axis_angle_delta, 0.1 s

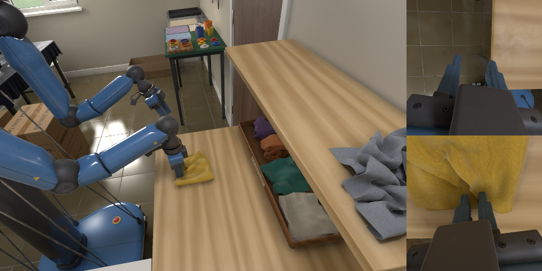R 521 -23 16, 2 0 -100, 18 -98 0, 15. L 493 276 90, 41 -6 -91, -16 -99 0, 40. Base. Camera 590 -596 668, 5 76 -65, 99 -13 -8

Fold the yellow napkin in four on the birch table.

right position: -0.1 0.4 -0.2; gripper: 2.3
left position: 0.0 0.0 0.0
base: 0.0 0.0 0.0
